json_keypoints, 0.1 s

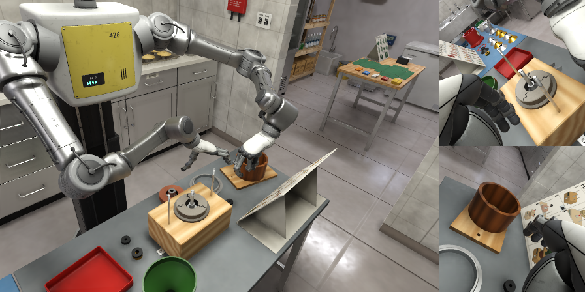R 377 237 174, 0 0 -100, 41 91 0, 104, tips 6 -39 115, 25 143 112, 7 143 112, -12 144 108. L 559 258 265, 0 0 -100, 17 99 0, 46, tips 13 -20 134, 25 -81 136, 7 -82 135, -11 -43 71. Base. Camera 972 -403 865, -53 64 -56, 72 68 10
{"right": {"points": [377.4, 237.2, 294.4, 352.3, 180.9, 174.3, 402.5, 293.9, 174.4], "thumb": [5.7, -39.1, 114.9], "index": [24.7, 142.6, 111.5], "middle": [6.7, 142.8, 112.1], "ring": [-11.8, 143.5, 108.2]}, "left": {"points": [559.1, 258.3, 384.6, 564.6, 290.6, 264.6, 553.6, 225.9, 264.6], "thumb": [13.5, -19.7, 134.3], "index": [25.3, -81.4, 135.7], "middle": [6.6, -81.5, 135.3], "ring": [-10.8, -43.3, 71.4]}, "base": [0.0, 0.0, 0.000]}

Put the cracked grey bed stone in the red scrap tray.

{"right": {"points": [388.0, 221.6, 299.9, 361.1, 165.9, 179.9, 414.8, 277.4, 179.9], "thumb": [5.8, -38.1, 115.9], "index": [24.7, 139.6, 114.5], "middle": [6.7, 139.8, 115.1], "ring": [-11.8, 140.0, 111.2]}, "left": {"points": [559.9, 257.7, 384.3, 565.3, 290.2, 264.3, 554.2, 225.2, 264.3], "thumb": [13.1, -19.0, 134.3], "middle": [6.6, -81.3, 135.2], "ring": [-10.8, -43.0, 71.4]}, "base": [0.1, -0.1, 0.000]}
